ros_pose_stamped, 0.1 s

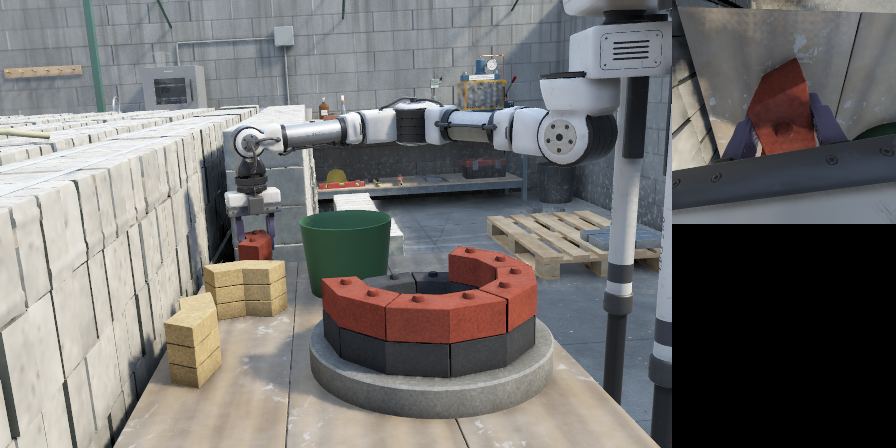R 871 -74 66, 0 -1 -100, -89 -46 1, 50. Base. Camera 455 1151 389, 19 -96 -22, -98 -18 -5
pose: {position: {x: 0.8714, y: -0.0741, z: 0.0662}, orientation: {x: 0.854, y: -0.520, z: 0.002, w: 0.005}}
gripper: {position: 0.0501}
base: {forward: 0.0000, left: 0.0000, turn_left: 0.000}

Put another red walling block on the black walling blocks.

pose: {position: {x: 0.8692, y: -0.0720, z: 0.1025}, orientation: {x: 0.854, y: -0.520, z: 0.002, w: 0.002}}
gripper: {position: 0.0369}
